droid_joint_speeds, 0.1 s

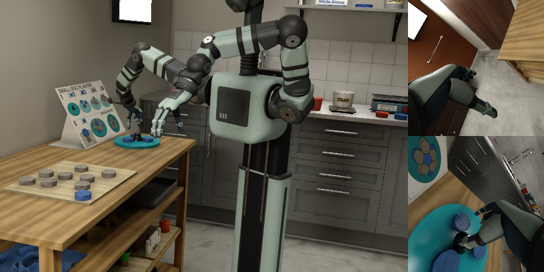R joints 151 59 -79 80 20 -34 71, -23 -726 81, 1 2 -100, -97 -23 -1, 43, tips 12 1 105, 12 77 106, 5 37 59, -8 34 54. L joints 146 18 54 107 56 -9 -4, 515 84 278, 0 0 -100, -100 0 0, 81, tips 13 10 103, 18 -89 104, 3 -89 105, -11 -90 102. Torso joints 723. Base. Camera 1334 951 549, -73 -65 -23, -68 73 6

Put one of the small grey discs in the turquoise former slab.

[-0.11, -0.51, 0.49, 0.72, 0.19, 0.32, 0.11, 0.46, 0.000, 0.000, 0.000, 0.000, 0.000, 0.000, 0.000, 0.000, 0.000, 0.000, 0.000, 0.000, 0.01, 0.00, 0.00, 0.01, 0.00, 0.00, 0.01, 0.00, 0.000, 0.000, 0.000, 0.000, 0.000, 0.000, 0.000, 0.000, 0.000, 0.000, 0.000, 0.000, 0.000, 0.000, 0.000, 0.00]
